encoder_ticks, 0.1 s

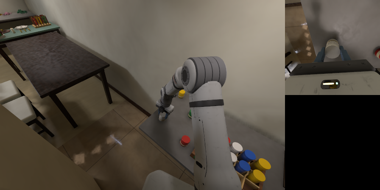R joints -30 44 103 0 32 47, 528 270 55, 0 1 -100, -31 -95 -1, 47. Torso joints 539. Base. Camera -3 185 773, 64 30 -71, 42 -91 0
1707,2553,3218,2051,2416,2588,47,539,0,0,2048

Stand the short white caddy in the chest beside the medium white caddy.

1708,2540,3221,2051,2426,2588,39,539,0,0,2048
